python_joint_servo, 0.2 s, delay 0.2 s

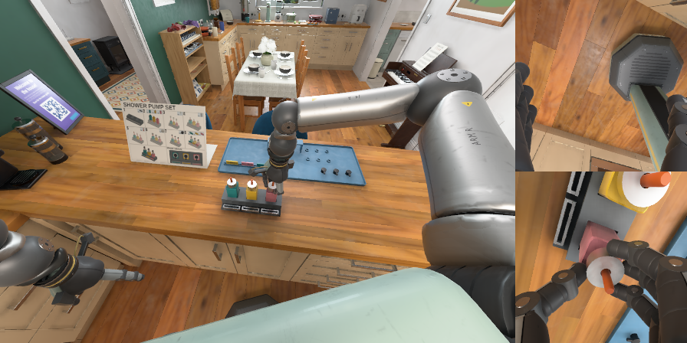R joints 103 36 -109 113 -73 0 159, 504 -161 1062, 11 1 -99, 99 11 11, 31, tips 0 -22 144, 23 14 146, 0 27 147, -23 12 144. L joints 125 85 -134 143 -82 -6 -124, 299 362 1038, 0 0 -100, 0 -100 0, 126, tips 0 76 145, 23 -74 147, 0 -74 147, -23 -74 147. Torso joints 865. Base. Camera 131 -15 1590, 65 -15 -75, -22 -98 0
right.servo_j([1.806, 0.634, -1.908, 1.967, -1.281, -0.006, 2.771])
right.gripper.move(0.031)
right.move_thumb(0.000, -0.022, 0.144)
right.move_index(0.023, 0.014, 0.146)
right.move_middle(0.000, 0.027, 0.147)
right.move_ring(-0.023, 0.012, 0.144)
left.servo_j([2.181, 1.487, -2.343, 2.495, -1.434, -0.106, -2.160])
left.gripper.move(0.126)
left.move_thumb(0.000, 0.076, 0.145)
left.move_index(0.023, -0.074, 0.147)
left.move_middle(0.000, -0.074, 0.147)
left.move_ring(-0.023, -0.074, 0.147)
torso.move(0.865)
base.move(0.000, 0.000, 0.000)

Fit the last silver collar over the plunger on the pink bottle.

right.servo_j([1.805, 0.637, -1.906, 1.969, -1.281, -0.007, 2.780])
right.gripper.move(0.035)
right.move_thumb(0.000, -0.023, 0.144)
right.move_index(0.023, 0.017, 0.145)
right.move_middle(0.000, 0.030, 0.148)
right.move_ring(-0.023, 0.014, 0.144)
